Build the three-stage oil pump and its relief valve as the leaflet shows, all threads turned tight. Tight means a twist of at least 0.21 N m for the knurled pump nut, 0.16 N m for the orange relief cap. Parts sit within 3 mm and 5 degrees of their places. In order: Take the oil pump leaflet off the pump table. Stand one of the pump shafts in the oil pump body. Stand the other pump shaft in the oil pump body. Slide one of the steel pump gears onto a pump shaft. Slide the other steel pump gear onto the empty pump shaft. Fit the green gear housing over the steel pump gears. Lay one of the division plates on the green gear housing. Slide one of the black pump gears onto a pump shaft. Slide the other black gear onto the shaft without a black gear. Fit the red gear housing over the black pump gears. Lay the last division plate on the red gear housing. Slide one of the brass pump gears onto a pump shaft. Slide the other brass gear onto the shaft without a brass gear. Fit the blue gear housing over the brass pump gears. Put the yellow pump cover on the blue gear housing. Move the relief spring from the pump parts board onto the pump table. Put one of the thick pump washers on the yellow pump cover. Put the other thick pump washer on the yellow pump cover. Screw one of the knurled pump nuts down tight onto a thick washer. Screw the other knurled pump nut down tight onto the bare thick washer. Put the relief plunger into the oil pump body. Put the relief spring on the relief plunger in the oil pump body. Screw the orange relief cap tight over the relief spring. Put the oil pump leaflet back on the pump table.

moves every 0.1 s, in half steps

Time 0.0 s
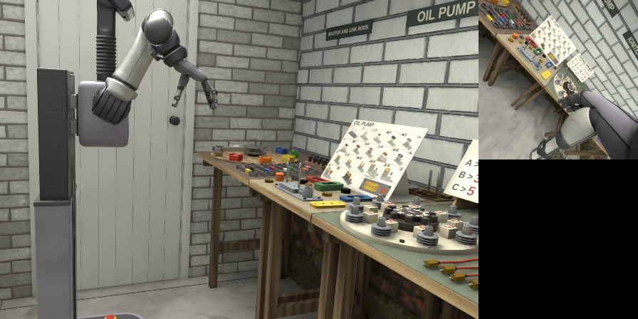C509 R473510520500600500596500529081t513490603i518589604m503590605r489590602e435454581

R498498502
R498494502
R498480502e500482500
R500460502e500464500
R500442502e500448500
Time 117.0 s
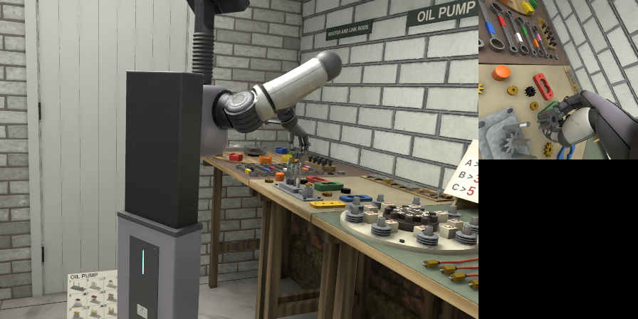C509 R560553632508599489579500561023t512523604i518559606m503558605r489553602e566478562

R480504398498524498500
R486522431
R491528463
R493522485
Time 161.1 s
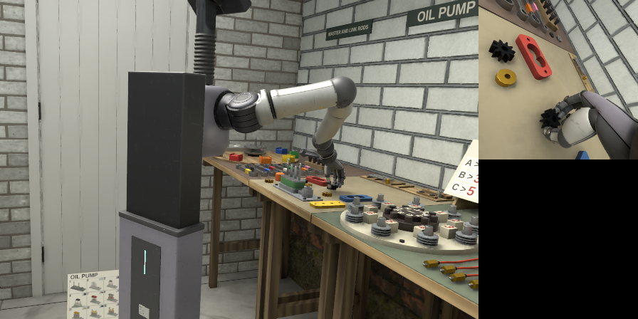C509 R595582629505600496571500570025t513522604i518559605m503559605r489555602e576496552

R455406500500498498500t501510498i500491498m500496499r500498500e488462464
R427400499500494498500t501511498i500491498
R402410497500490500500t501514497i499490498
R384424496500488500500t501515496m500496499
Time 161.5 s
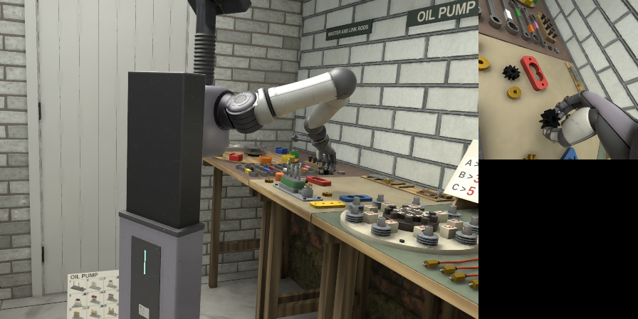C509 R584567629506600496569499572024t513522604i518558605m503558605r489553602e574490547

R373438496498488500500t501516496i499489497m500495499r500499500
R369448496498488500500
R376458497498490500500i500488497
R388468497500490500500
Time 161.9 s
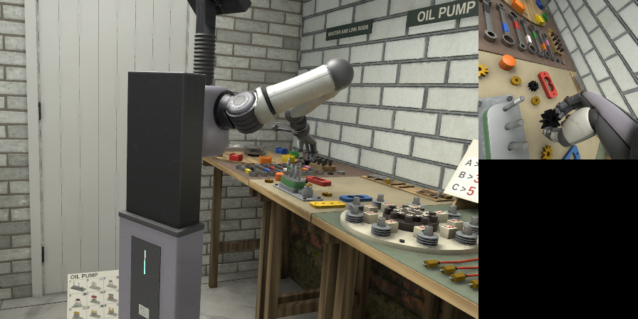C509 R565560629506600496565499576023t512522604i517558605m503557605r489553602e571484547

R412482497500492500500
R441498498
R467508500
hold
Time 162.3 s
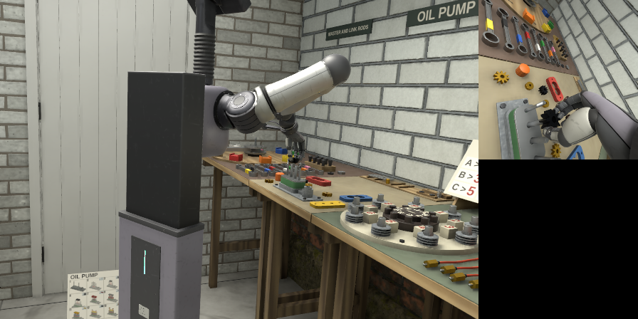C509 R556559628506600496563499578023t512522604i518558605m503557605r489553602e570481551

hold
hold
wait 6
R498506500502500498500
R498514500504502497500
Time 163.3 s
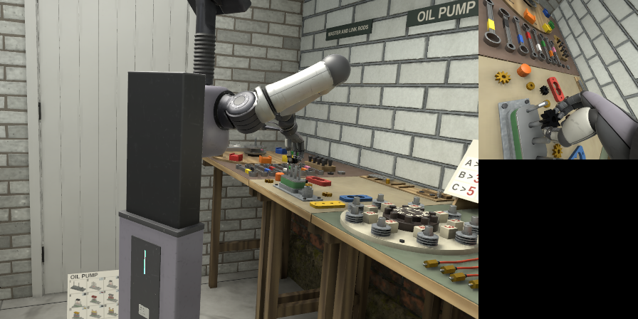C509 R556560628506600496563499578023t512522604i518558605m503557605r489553602e570481551

R498524498
R498532498
R498546498
R498558500
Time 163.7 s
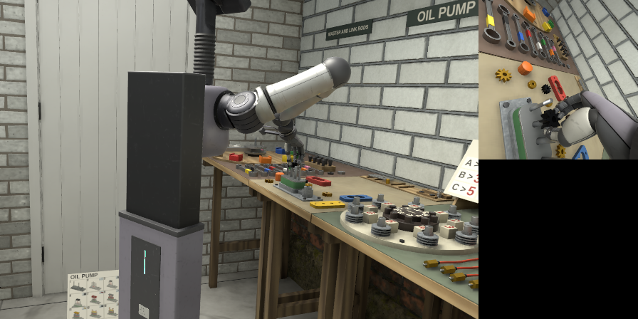C509 R556564628507600498563498577023t512522604i518558605m503557605r489553602e571483553

R496556501
R496546501
R498528500
R498514500
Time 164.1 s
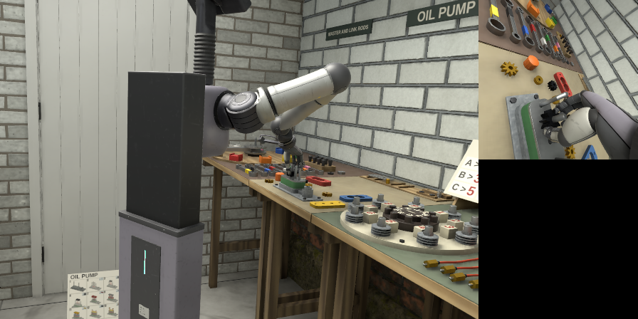C509 R556572628507600498563498577023t512522604i518558605m503557605r489553602e572487558

hold
Rt502515496m500494498
hold
hold
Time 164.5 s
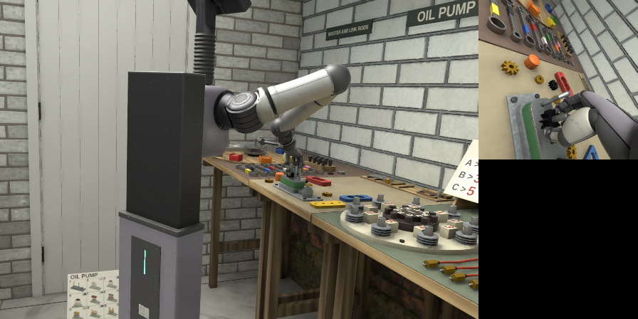C509 R556573628507600498563497577023t513522604i518558605m503557605r489553602e572487558

Rt501508498i500494499m500497499
Rt499500500i500501500m500501500
Rt500499500i500501500m500502500r500502500
Rt500498500i500503500m500503500r500503500
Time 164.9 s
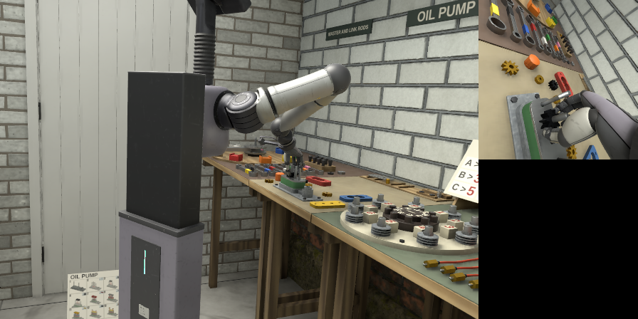C509 R556573628507600498563498577026t513520605i518559606m503558605r489553602e572487558

Rt500497500i500503500m500504500r500505500
Rt500491500i500508500m500508500r500511500
Rt500489500i500508500m500508500r500512500
Rt500492500r500510500
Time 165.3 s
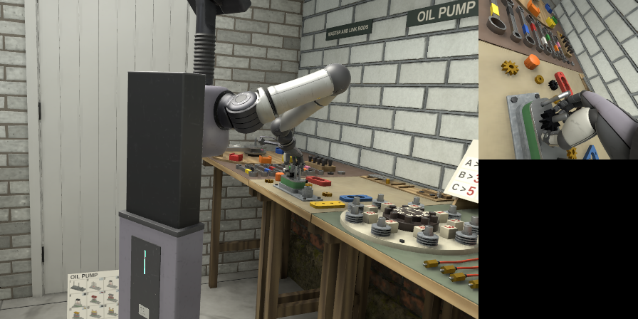C509 R556573628507600498563498577041t512513605i518567606m503566605r489563602e572487558

Rt500497500i500502500
hold
R498490500
R498474500
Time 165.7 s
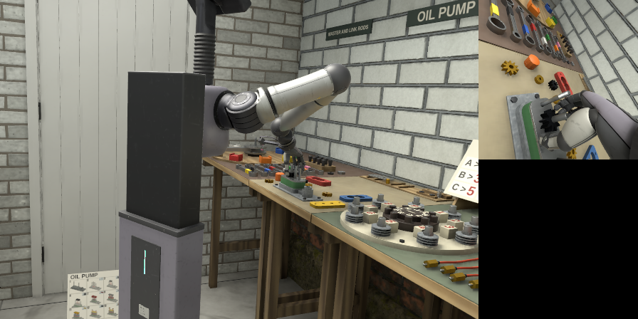C509 R556572628507600498563498577046t512510605i518569606m503568605r489568602e572487558

R498450502
R501424506e486470468
R505416515500506500500e484466476
R513424528500516500500
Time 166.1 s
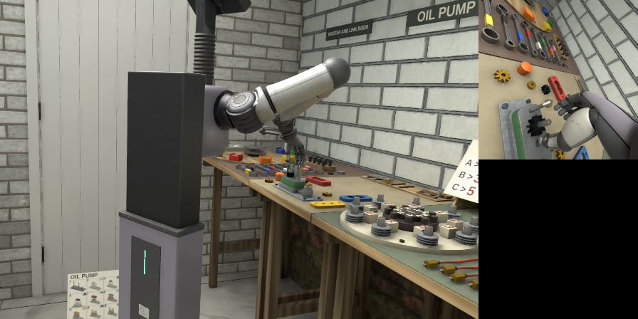C509 R557562629507600498564497577046t512510605i518569606m503568605r489568602e571483554

R521442539498528500500
R525460550498538500500
R528474556498544500500
R529486560500548500500
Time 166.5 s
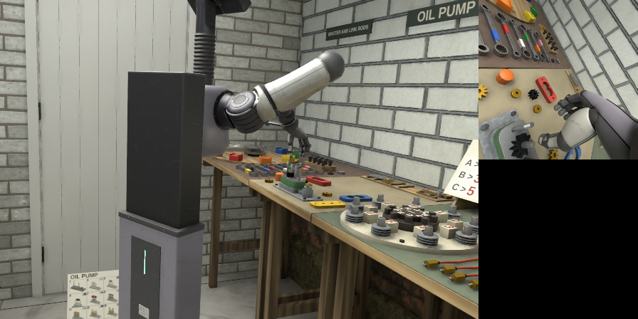C509 R561556636506600495578498563046t512510605i518569606m503568605r489568602e568478560

R531496560500548500500
R531504562500548500500
R531510560500548500500
R529516560500550500500e482524580
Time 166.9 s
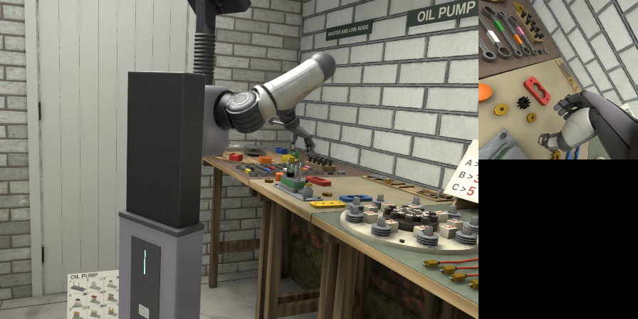C509 R566556646504600494591499541046t512510605i518569606m503568605r489568602e564478573

R528522556502550500500
R525530552502550500500
R525536548500548500500
R522544543500548500500
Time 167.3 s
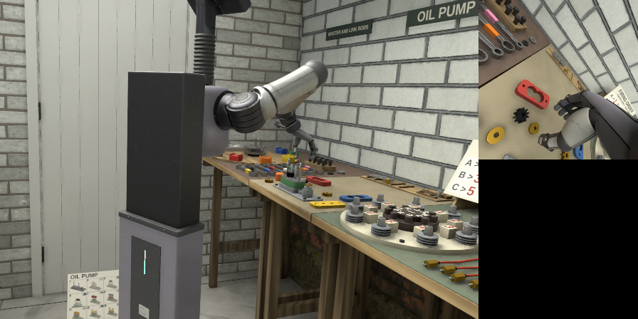C509 R570561654502600493599499515046t512510605i518569606m503568605r489568602e561483585

R516550536500548500500
R513558528500550500500
R510562521500544500500
R507566515500534500500e488560545
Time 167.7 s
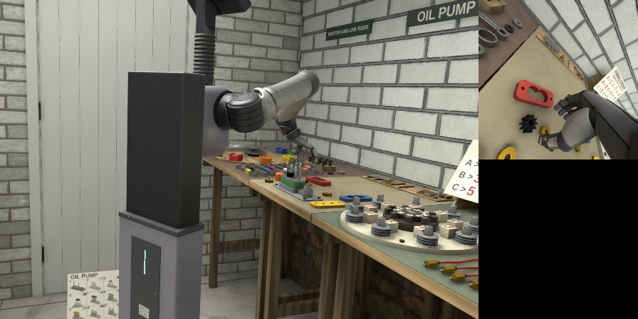C509 R572570658500600493599500490046t512510605i518569606m503568605r489568602e557491595

R504562510500522500500
R501552506
R500536502
R498520500
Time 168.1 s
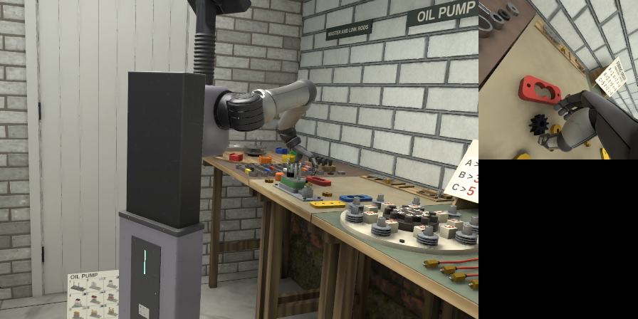C509 R573578659499600493598500483046t512510605i518569606m503568605r489568602e556498600

hold
hold
hold
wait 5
R497514496502500500500
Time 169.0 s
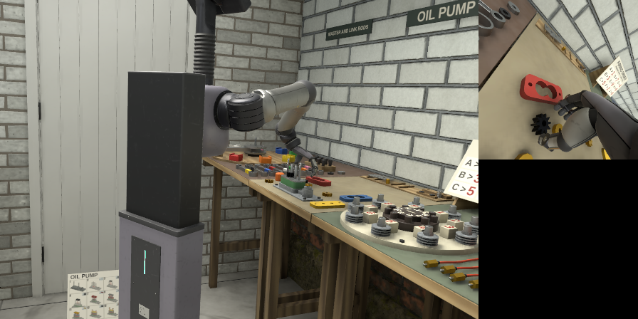C509 R573579659499600493599500483046t512510605i518569606m503568605r489568602e556499600

R497528494
R497538494
R498536498
R498524498
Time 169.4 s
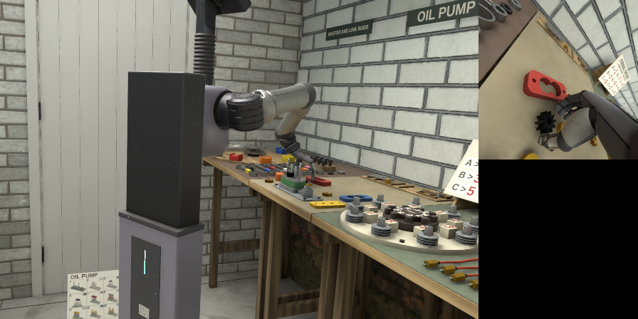C509 R573584659499600493599500483046t512510605i518569606m503568605r489568602e556501601

hold
hold
hold
hold
Rt500509500i500492500m500492500r500492500
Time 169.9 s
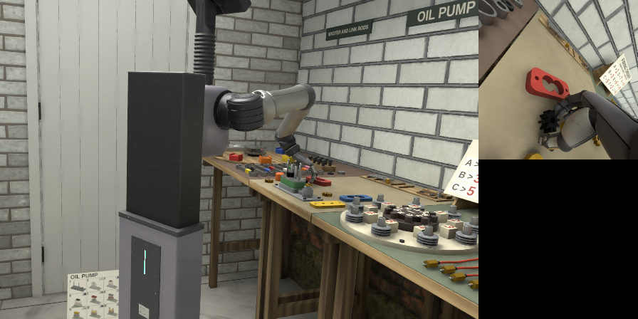C509 R573585659499600494599500483046t512510605i518569606m503568605r489568602e556502601

Rt500513500i500488500m500488500r500488500
Rt500509500i500491500m500491500r500492500
Rt501506499i500497499m500499500r500495500
Rt501509497i500496498m500500499r500497500
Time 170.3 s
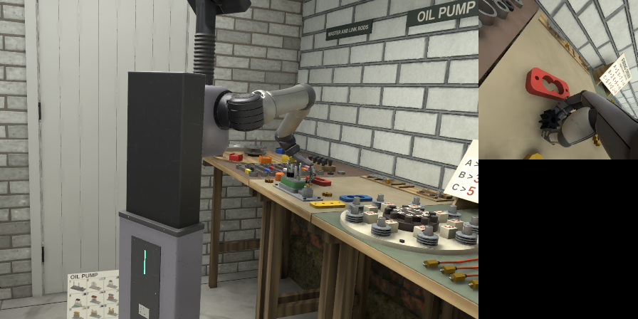C509 R573585659499600493599500483027t513519605i518559606m503559605r489558602e556502601

Rt501514496i500493498m500499499
R498490498t501512497
R498474498i499490498m500496499r500498500
R494452489500494500500t501508498i499491498
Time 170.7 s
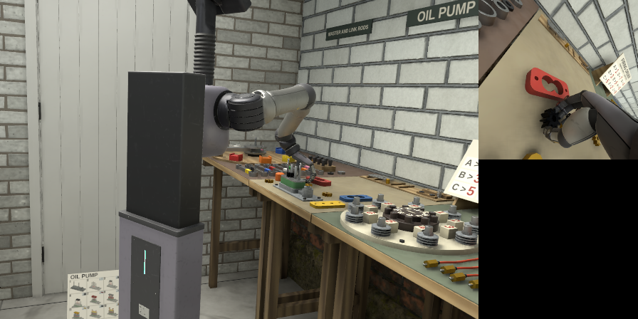C509 R573584659499600493599500483024t513523604i518560605m503559605r489556602e556501601

R487430474500484500500m500497499e521446458
R482420454500472500500i500492498
R475420439500462500500t501510498
R471426428500454500500t501512497i500491498
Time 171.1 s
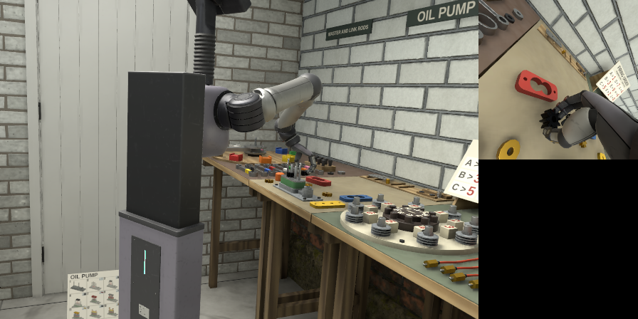C509 R571575655499600493600500491024t513522604i518559605m503558604r489554602e559492593

R466434421500452500500t501514496i500490498m500497499
R463442417500450500500e526440396
R462446413500450500500t501515496m500496499r500499500e525450390
R460450412500448500500i499489497e522460384
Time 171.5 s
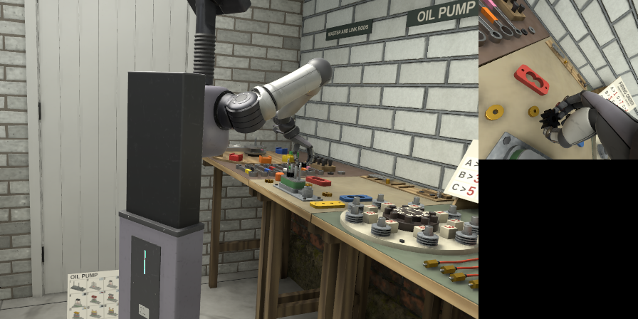C509 R567564641502600494598500520024t512522604i518559605m503558604r489554602e564481577

R460452412498448500500e519468379
R460460412498450500500e517482377
R460470414498452500500
R467486427500462500500
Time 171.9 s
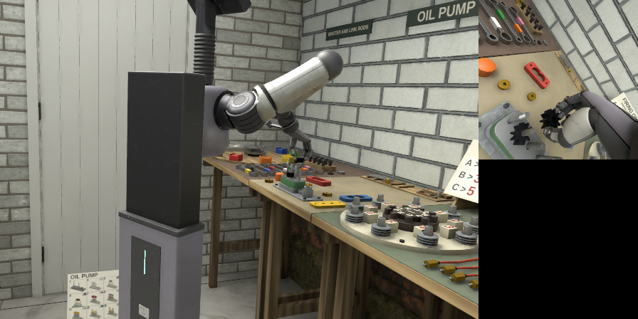C509 R561558627503600494589500546023t512523604i517559605m503558604r489553602e567477559

R475504452500474500500
R485514474
hold
hold
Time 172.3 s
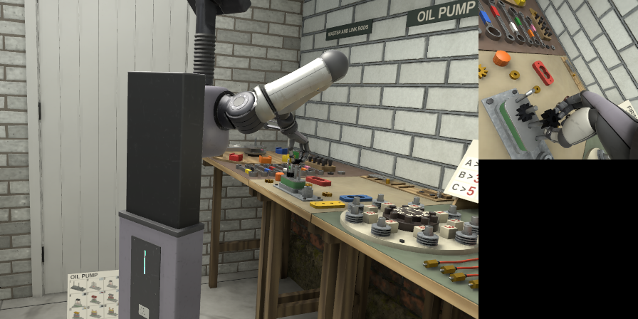C509 R559559621504600495583499555023t512523604i517559605m503558604r489553602e568479551

hold
hold
hold
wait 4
R498506500504502499500
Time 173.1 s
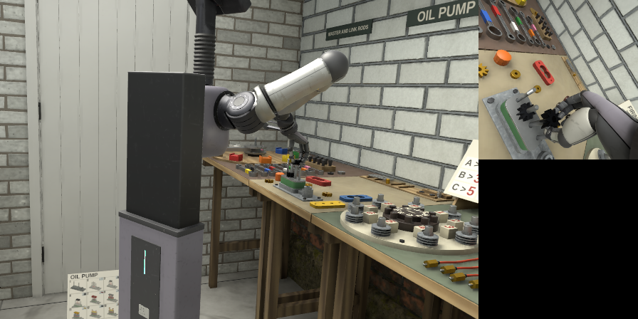C509 R559559621504600495583500556023t512523604i517559605m503558604r489553602e568479551

R496512501506502499500
R496522501
R496528501504502497500
R498536500
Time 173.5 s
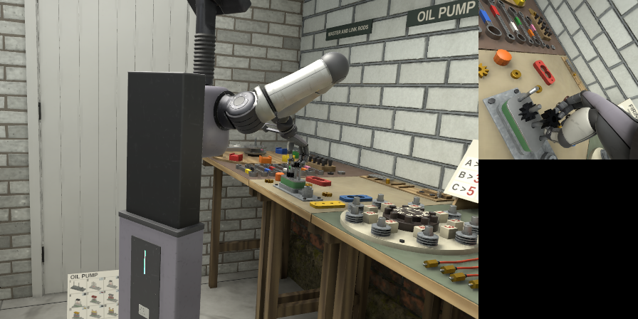C509 R558562621504600497584498555023t512523604i517559605m503558604r489553602e569480553

R498544500
R498542500500500500500
R498538500
R498534498
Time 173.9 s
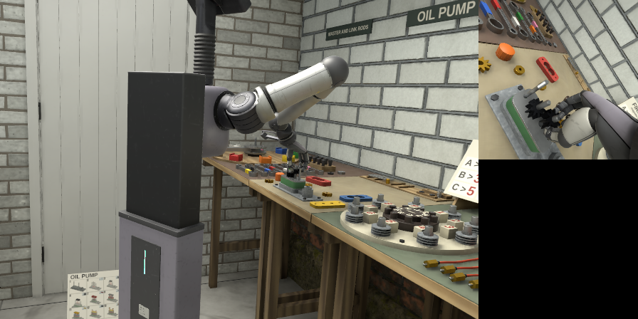C509 R558569621505600497584497554023t512523604i517559605m503558604r489553602e570482557

R498530498
R498522498
hold
hold
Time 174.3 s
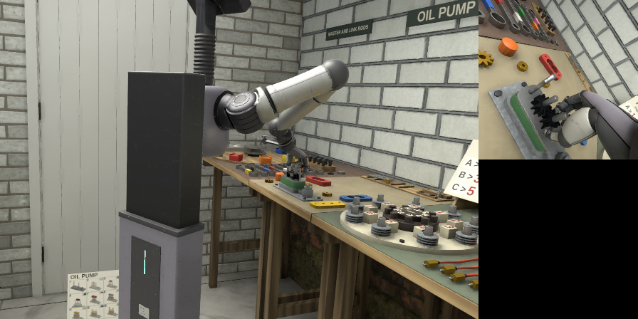C509 R558573621505600497584498554023t512523604i517559605m503558604r489553602e571484559

Rt502514497m501495499
hold
hold
Rt501511497i500492498m500496499
Rt500504499i500497500m500499500
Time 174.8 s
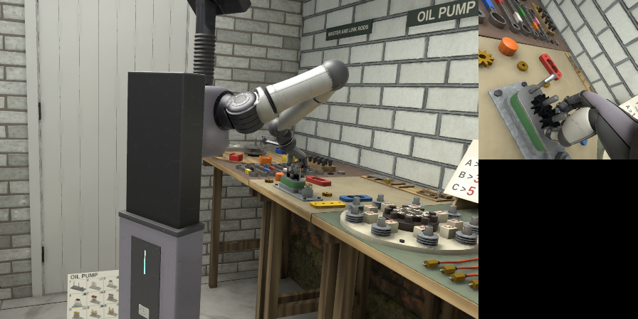C509 R558573621505600497584498554023t512522604i517559605m504558605r489553602e571484559

Rt500499500i500501500m500501500r500501500
Rt500498500i500502500m500502500r500503500
Rt500497500i500503500m500503500r500504500
Rt500496500i500504500m500504500r500505500
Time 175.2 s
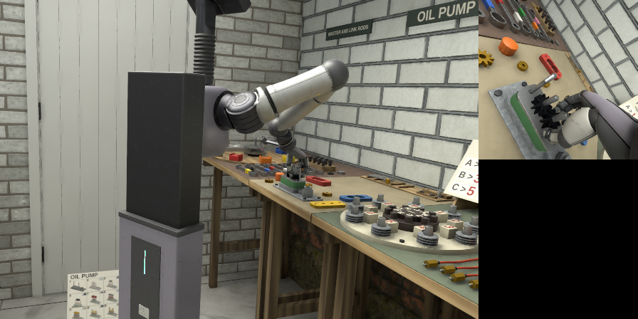C509 R558573621505600497584498554029t512519604i518562605m504561605r489557602e571484559

R498498502t500486500i500513500m500512500r500515500
Rt500482500i500516500m500516500r500515501
Ri500511500m500512500r500514500
Rr500510500
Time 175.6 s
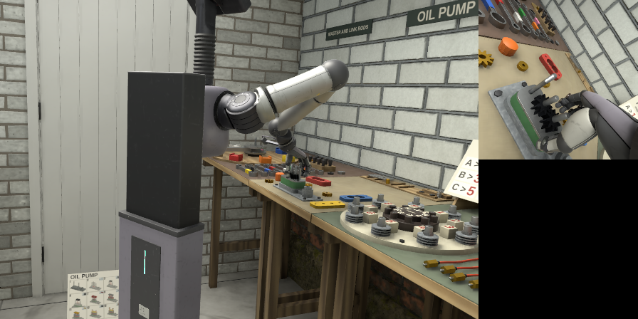C509 R558573621505600497584498554059t512504605i518576606m504575605r489572603e571484559

Rm500502500
hold
R498496500
R498482500
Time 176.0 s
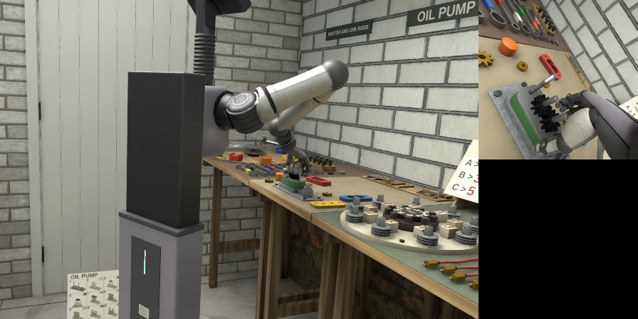C509 R558573621505600497584498554063t512501604i518577606m503577605r489578603e571484559

R499462504
R509434517
R521416537e487470472
R542430566502502502500
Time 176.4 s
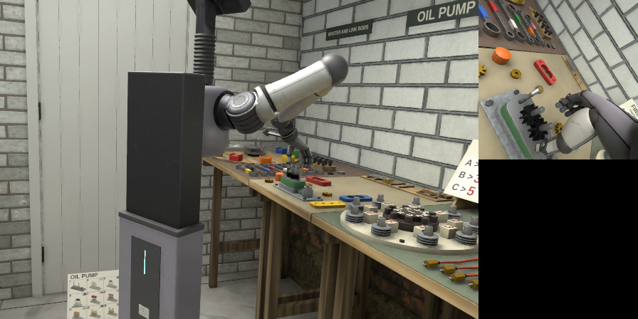C509 R560563624505600498584497554064t512501604i518577606m503577605r489578603e569481556

R561460591505502503500
R572496609505502505500
R577522616505502505500
R578538620507502505500
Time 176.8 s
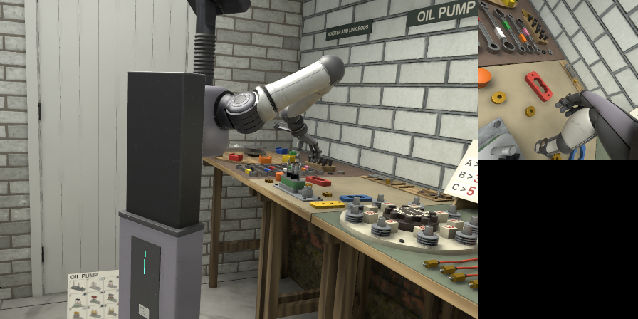C509 R571562640502600499585499553064t512501604i518577606m503577605r489578603e569481562

R578546618507502505500
R577550616507500505500e499558589
R575554613507500505500e497568588
R564556600e494570580
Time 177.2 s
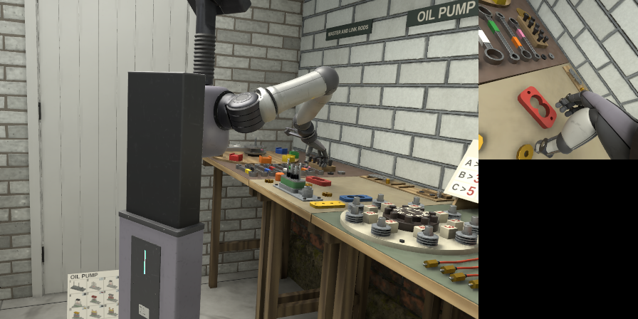C509 R582569656499600502585500553064t512501604i518577606m503577605r489578603e568488576

R553556580507502503500
R534550555
R520542531
R509526515
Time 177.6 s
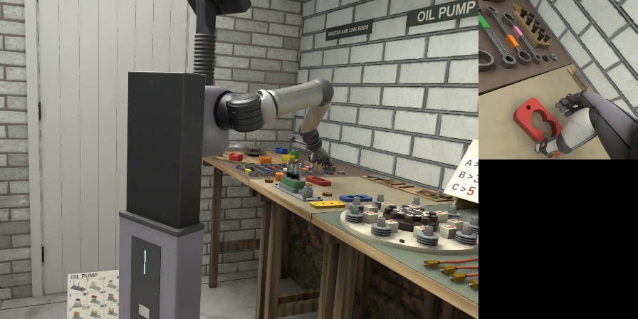C509 R589577667497600504585500552064t512501604i518577606m503577605r489578603e567497585

hold
hold
R498500500
hold
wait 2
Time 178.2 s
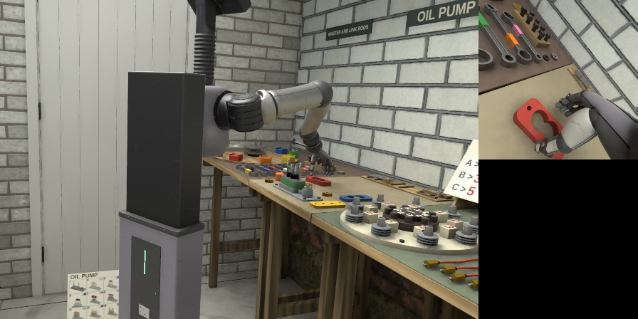C509 R589579667498600505585500552064t512501604i518577606m503577605r489578603e567499586

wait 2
R498514498
R498530498
R496538499
R496536501
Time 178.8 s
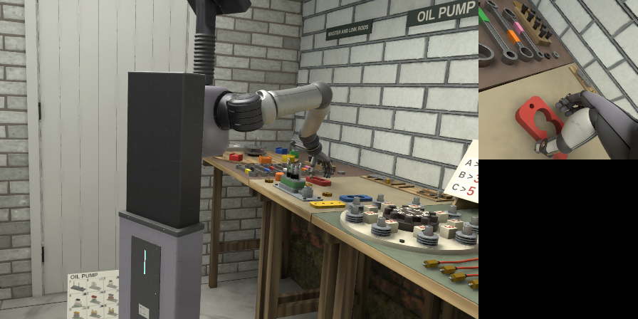C509 R589582667497600505585500552064t512501604i518577606m503577605r489578603e567500587

R496524501
hold
hold
hold
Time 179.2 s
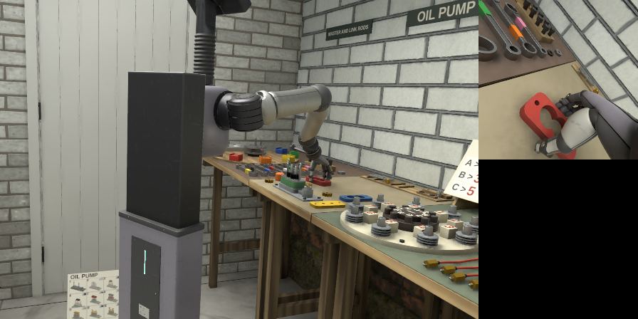C509 R589585667497600505585500552064t512501604i518577606m503577605r489578603e566502588

hold
Rt501505500i500497500m500496500r500497500
Rt501513500i500489500m500488500r500489500
Ri500489500
Rt500504500i500499500m500499500r500494500
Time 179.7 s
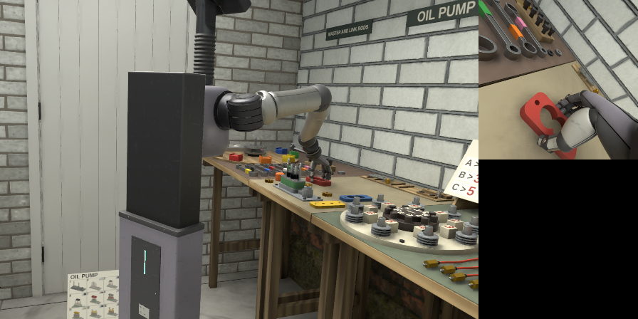C509 R589585667498600505585500552049t513508604i518569606m503569605r489569603e566502588

Rt500511499i500498499m500500499
Rt501522497i500492499m500497499r500498499
R498496498t501526496i500487499m500494499r501497499
R498482498m500493499
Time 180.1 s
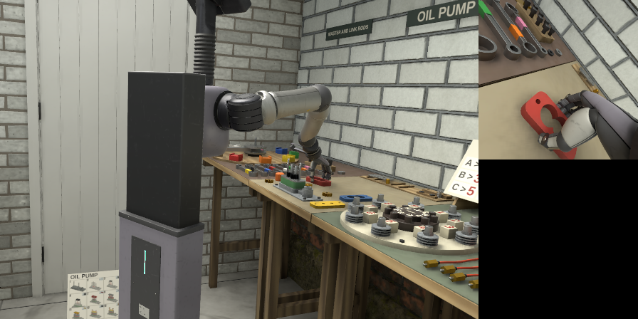C509 R589585667497600505585500552047t514511604i518570605m503570605r489570602e566502588

R495464495t501526495i499483498m500489499
R482436481500502500500
R467414461500504500500t500526494m500490498r500496500e510440452
R449406438500506500500i500484498e511430435
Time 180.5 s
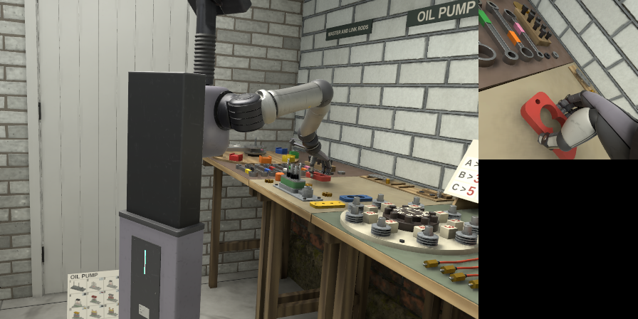C509 R588580666497600505586500552046t514510605i517569606m503569605r490569602e567497585

R436408422500508500500e509428423
R425416410500510500500e506432418
R420424402498512500500e502438416
R417428397498512500500
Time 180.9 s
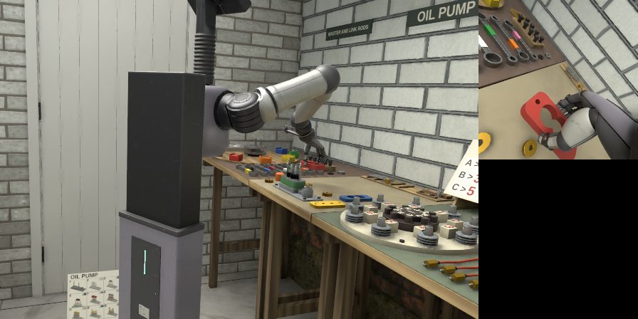C509 R578565652498600505588500547046t513510605i517569606m503569605r489569602e568486573

R415432395498512500500
R415434395500512500500
R417442399500512500500
R425456406498510500500e493474434
